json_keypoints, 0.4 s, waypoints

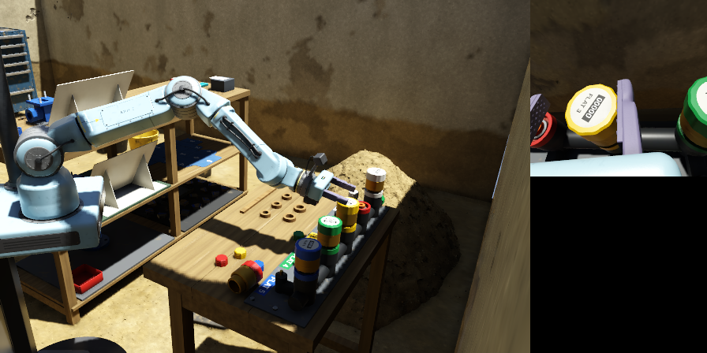R 801 -309 175, 76 -62 -21, -63 -77 0, 72. Base. Camera 341 -1201 674, 25 88 -41, 96 -26 3
{"arm": {"points": [709.8, -234.7, 201.2, 829.5, -273.6, 175.4, 771.5, -344.4, 175.6]}, "base": [0.0, 0.0, 0.000]}

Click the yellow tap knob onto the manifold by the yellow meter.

{"arm": {"points": [607.8, -267.7, 193.0, 729.0, -267.5, 168.2, 714.1, -326.1, 168.3]}}
